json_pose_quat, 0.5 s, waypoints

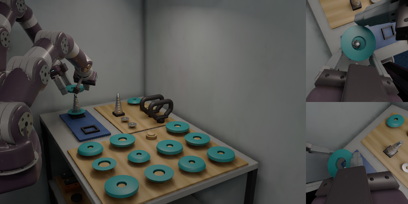R 457 380 163, 28 68 -68, 85 -50 -15, 0. L 372 423 153, 34 -20 -92, -50 -87 1, 83. Base. Camera 24 -967 579, 48 81 -33, 86 -51 1
{"right": {"position": [0.457, 0.380, 0.163], "rotation": [0.257, -0.811, -0.428, -0.307], "gripper": 0.000}, "left": {"position": [0.372, 0.423, 0.153], "rotation": [0.055, 0.946, -0.254, 0.196], "gripper": 0.083}, "base": [0.000, 0.000, 0.000]}

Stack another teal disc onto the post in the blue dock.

{"right": {"position": [0.451, 0.384, 0.149], "rotation": [0.265, -0.810, -0.429, -0.301]}, "left": {"position": [0.376, 0.423, 0.139], "rotation": [0.055, 0.946, -0.248, 0.202], "gripper": 0.079}}
